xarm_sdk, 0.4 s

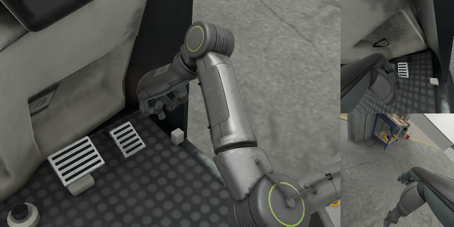R 708 33 987, 0 0 -100, 100 0 0, 114, tips 18 -13 147, 25 124 148, 5 125 149, -15 125 145, -33 123 122. L 497 630 715, -9 2 -100, -80 -60 6, 0, tips 25 -53 96, 21 -57 148, 7 -52 89, -12 -48 79, -26 -46 71. Camera -17 1018 1356, 55 -45 -70, -63 -78 0
right.set_servo_cartesian([707.9, 33.2, 987.3, -179.9, 0.1, 90.0])
right.set_gripper_position(850)
right.move_thumb(17.7, -12.7, 147.0)
right.move_index(25.1, 124.1, 148.4)
right.move_middle(4.7, 124.6, 149.1)
right.move_ring(-14.9, 125.1, 144.7)
right.move_little(-33.4, 122.9, 122.4)
left.set_servo_cartesian([496.9, 629.8, 714.7, 176.5, 4.1, -53.4])
left.set_gripper_position(0)
left.move_thumb(25.1, -52.5, 95.6)
left.move_index(20.5, -57.4, 148.0)
left.move_middle(7.1, -52.2, 88.9)
left.move_ring(-12.1, -47.8, 78.7)
left.move_little(-26.4, -46.1, 71.1)

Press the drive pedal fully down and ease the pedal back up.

right.set_servo_cartesian([708.4, 33.8, 986.8, -179.9, 0.1, 90.0])
left.set_servo_cartesian([464.2, 553.3, 762.5, 175.4, 3.6, -65.6])
left.move_thumb(24.6, -52.9, 95.2)
left.move_index(19.8, -56.9, 148.2)
left.move_middle(7.0, -52.2, 88.8)
left.move_ring(-12.3, -48.0, 78.3)
left.move_little(-26.4, -46.1, 71.0)
